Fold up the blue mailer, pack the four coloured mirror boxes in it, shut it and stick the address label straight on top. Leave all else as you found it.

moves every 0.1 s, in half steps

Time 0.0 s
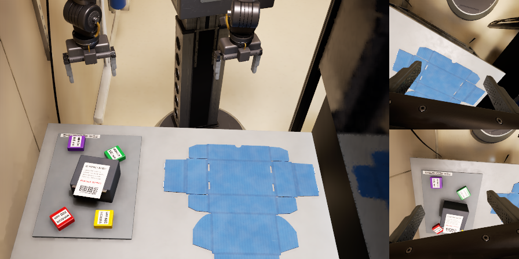C550 R436729486500600500596500529110e404640536 L541733500500600500596500529110e588639537

L500500500500500500466
L500500503500486500500
L498500509500464500500
L496498516500434500500
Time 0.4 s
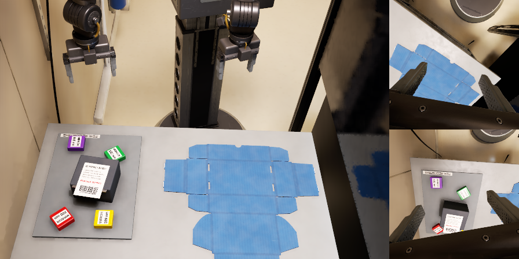C550 R436729486500600500596500529110e404640536 L540733501500600500590500543084e589639537

L494498521500408500500
L493498526500392500500
L494498527500386500500
L493498526500386500500
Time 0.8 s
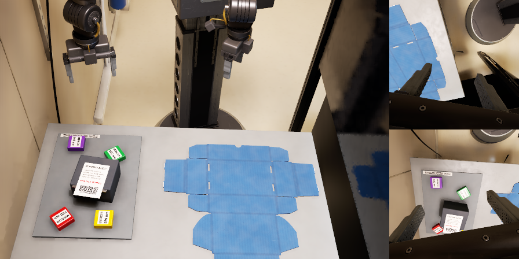C550 R436729486500600500596500529110e404640536 L539732506500600500538500592076e592643534

L493498526500384500500
L491498527500384500500
L493498526500384500500e503500500
L494500527500384500500e501498501
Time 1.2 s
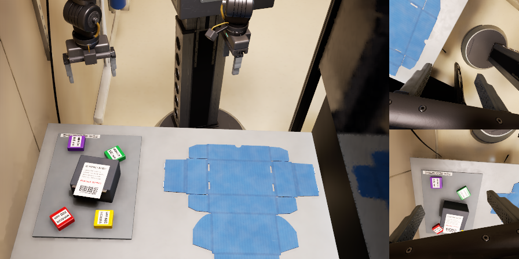C550 R436730486500600500596500529110e404640536 L537732510500600500470500595076e594646532

L493498526500384500500e499492504
L493498529500384500500e500498500
L493498526500384500500e497494503
L493498526501384501500e497494503
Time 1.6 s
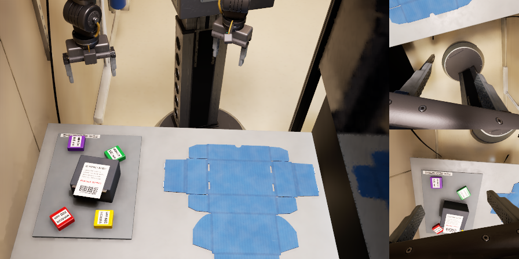C550 R436729486500600500596500529110e404640536 L536732516500600500407500536076e593645533

L491498527501384501500e497498503
L493496529500384500500e496492504
L494498527500386500500e496498502
L493498526500384500500e494494503
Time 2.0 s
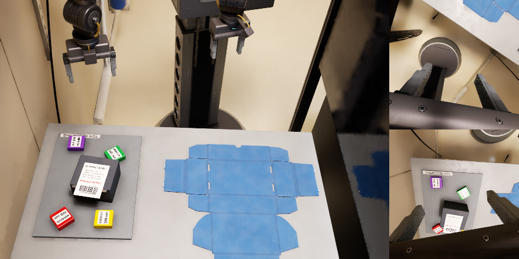C550 R436729486500600500596500529110e404640536 L534731521500600499409500459076e593644533

R501500501 L493500526501384501500e494496503
L493498526501384501500e494500500
L493496526500384500500e496498502
L494498524501396499500e492492506
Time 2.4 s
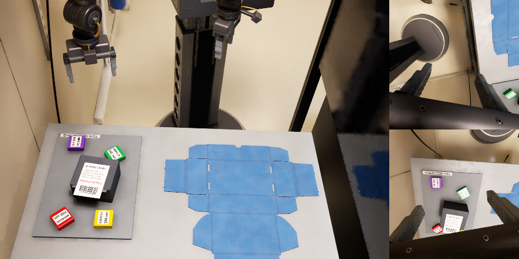C550 R436729486500600500596500529110e404640536 L533731526500600499465499406076e592644534

L496498519501420499500e493494505
L498500511501450501500
L497500506501476501500
L500500500500494500500
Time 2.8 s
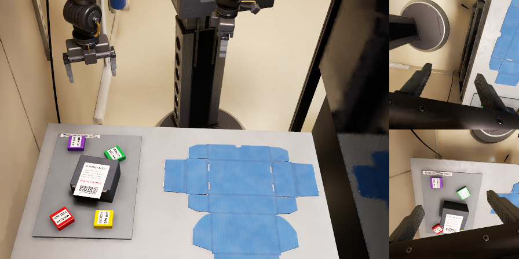C550 R436729487500600500596500529110e404640536 L532731528500600500495500400076e592643534

hold
hold
B500500502
B500500512
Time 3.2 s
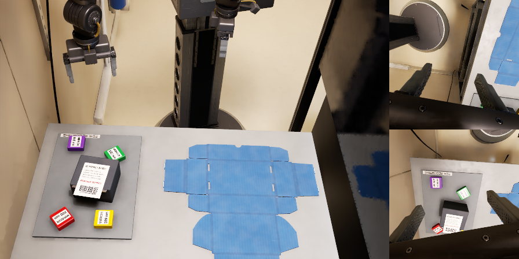C550 R436729486500600500596500529110e404640536 L532731528500600500495500400076e591643534

B501500530
R504498498 L506500500 B502500547
R508498497 B503500555
B502500553
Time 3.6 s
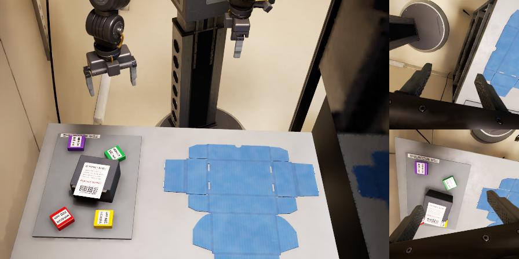C550 R455729474500600500591500542110e414640522 L544731528500600500508500400076e600643541

B501500542
B501500522
R492500503
R490502502 L492500500
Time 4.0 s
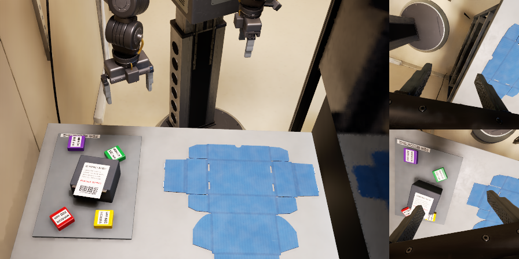C550 R463729470500600500588500547110e423640512 L549731530500600500514500401076e606643547

R494502500
L501500499
hold
hold
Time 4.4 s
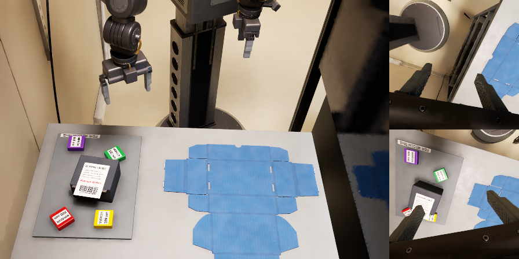C550 R463729470500600500588500547110e422640513 L549731529500600500514500401076e606643546

hold
hold
hold
hold
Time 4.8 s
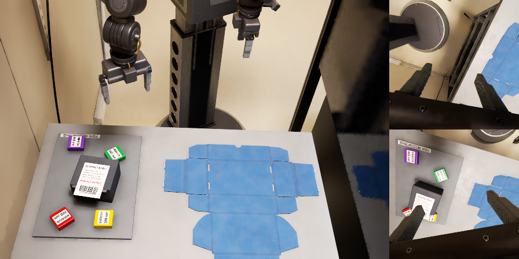C550 R462730470500600500588500547110e422640513 L549731529500600500514500401076e606643546

hold
hold
R500500500500498497500
R497502497500496494500
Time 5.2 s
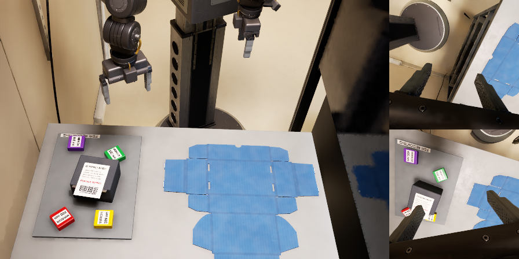C550 R462729470501600500588499547110e422640513 L549731529500600500514500401076e606643546

R496504496497492492500
R497504494495490487500
R497506494495486485500
R500508492494482480500
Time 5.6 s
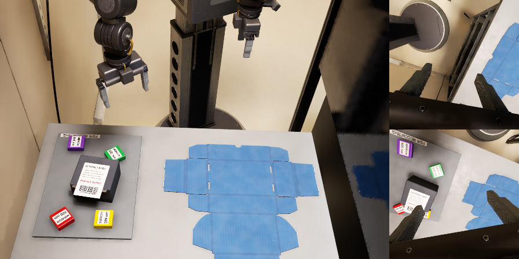C550 R462731468510599498584493554110e416645515 L549731529500600500514500401076e606643546

R504514490492478479500
R508516488489474474500
R514518485488472472500
R521522484485468469500
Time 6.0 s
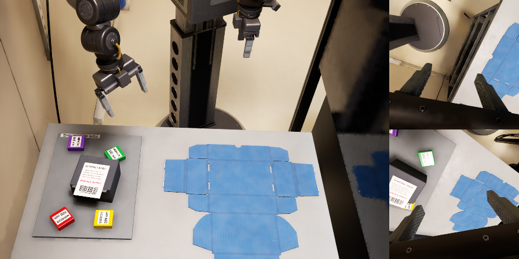C550 R464734466528596494570483569110e407657518 L549731529500600500514500401076e606643546

R528526485482466470500
R538532486482464470500
R545538490482464470500e477598498
R555546494483462471500e485604489
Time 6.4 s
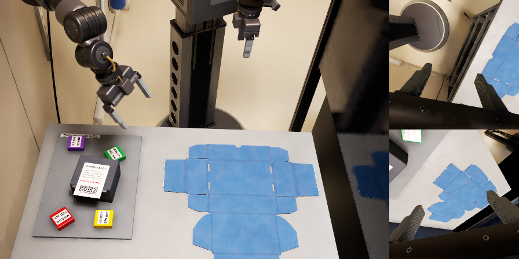C550 R471741463550587493547480586110e400674519 L549731529500600500514500401076e606643546

R568548497485462472500e502606477
R582548500485458472500e514606467
R598546503482454472500e528604458
R615536502478450474500e543594450
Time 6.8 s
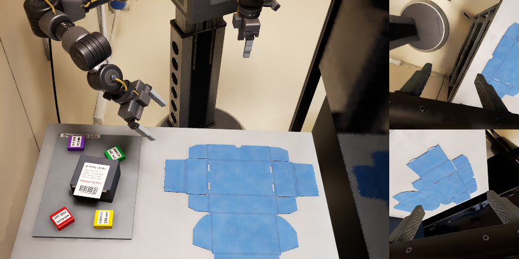C550 R488750463566575501515485598110e403696513 L549731529500600500514500401076e606643546

R631528509475446474500e557582441
R643518513471442473500e571570432
R652508518468440476500e585554426
R652500524464438477500e596540423
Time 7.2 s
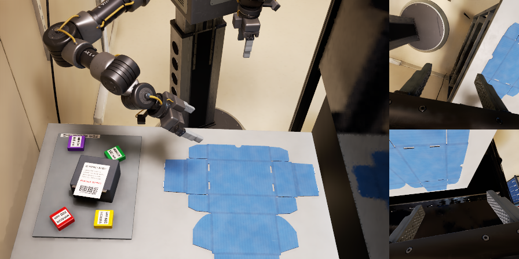C550 R516753466575564516474506596110e417711500 L549731529500600500514500401076e606643546

R650494532462436482500e604518422
R639494541463436487500e612502423
R622496547464438494500e612480429
R605502551465438500500e609462438
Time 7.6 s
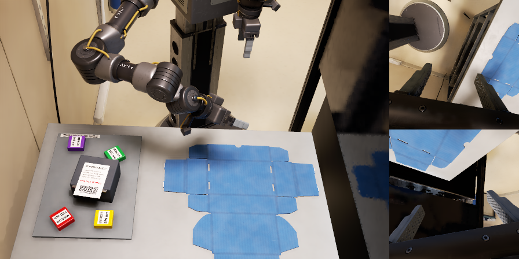C550 R543753474569565533437531571110e438712485 L549731529500600500514500401076e606643546

R588504549465440503500e611448442
R571504541463442507500e607434452
R557504533464442510500e607424460
R542502522462446514500e604416470
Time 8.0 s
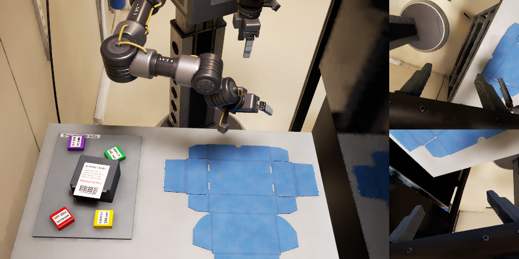C550 R557754482550577540414540531110e460699475 L549731529500600500514500401076e606643546

R527500512462450514500e596414482
R517496499461452516500e586410492 Le501498499
R507494490462456517500e581406501
R498492479464460518500e574414508
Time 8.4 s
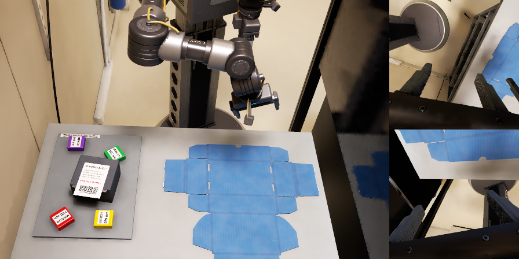C550 R560754482531589533406535496110e478682472 L549731529500600500514500401076e606643546

R495482470467464518500e561414513
R489482468468468520500e557420518
R486478465470474518500e550424522
R483476462474478517500e543430524
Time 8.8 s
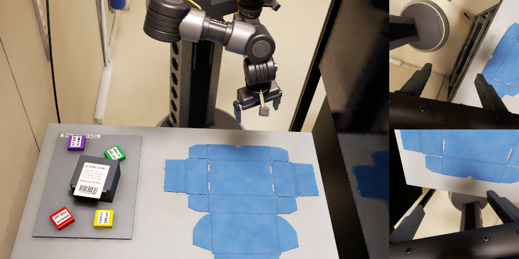C550 R557750474512598515407517466110e489666476 L549731529500600500514500401076e606643546

R483476465477480517500e538440524
R486476468479484514500e529450521
R488478472483488512500e523460519
R488482478486490509500e516470515
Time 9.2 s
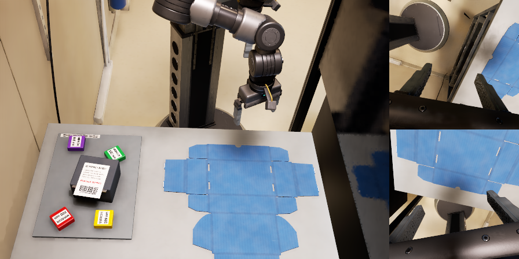C550 R554745468502600503411504455110e495656480 L549731529500600500514500401076e606643546

R492486485492494506500e512478511
R494492492494496503500
hold
hold
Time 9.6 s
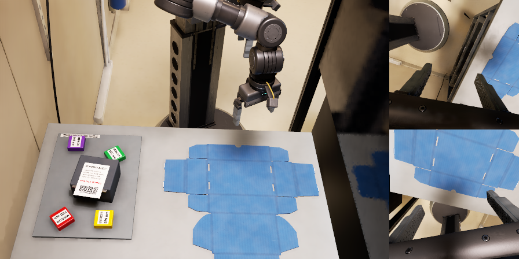C550 R553744466500600500412500453110e497653481 L549731529500600500514500401076e606643546

hold
B500500499
B500500490
B500500476
B500500459
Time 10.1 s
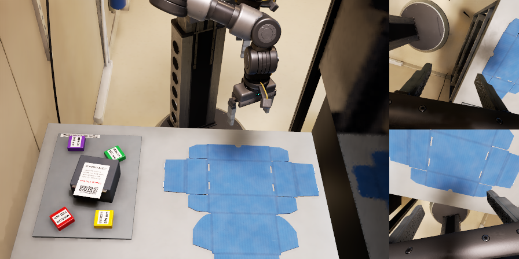C550 R550744466500600500410500456110e493653482 L547731529500600500511500401076e604643544

R493500499 L493500499 B501500446
B501500435
R496500499500502500500 B501500430
B500500428
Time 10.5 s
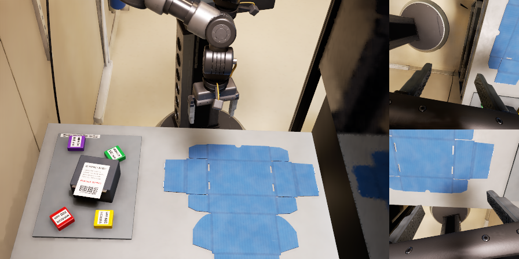C550 R519744464500600500403500475110e470653491 L529731527500600500490500400076e590643532

B500500430
B500500436
B501500447
B500500461
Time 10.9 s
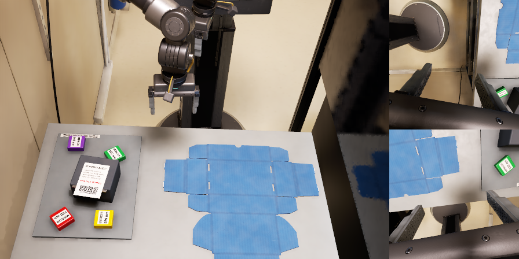C550 R493744469500600500400500493110e449653504 L514731528500600500473500404076e574643522

L504500498 B500500477
R506500500 B502500490
R507498501500498500500 B512500494
L504500498 B527500491
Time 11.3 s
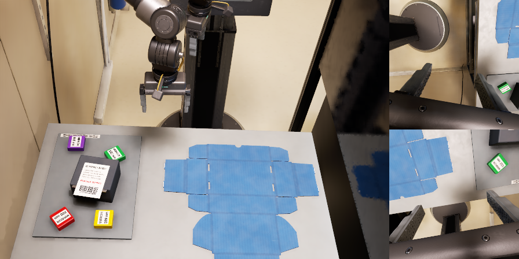C550 R489743469500600499400500496110e444653506 L511730527500600499470499405076e570643518

B542499484
B552499480
B557499478
B556499479
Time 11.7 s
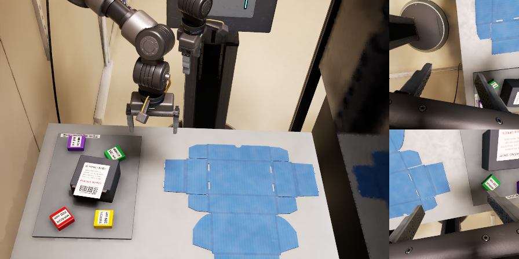C550 R480744447500600500400500502110e439653491 L506731504500600500464500407076e566643496

B550499479
B538499484
B524500491
hold
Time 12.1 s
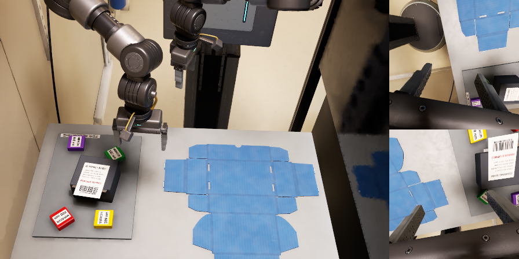C550 R474744435501600500400501506110e433653479 L503731491500600500460500408076e561643478

hold
hold
hold
R500502497
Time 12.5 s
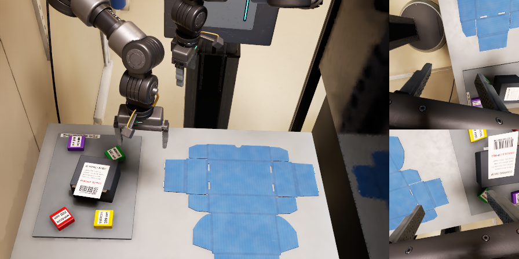C550 R475743437500600500400500505110e434653479 L503731493500600500460500408076e561643478

hold
hold
hold
hold
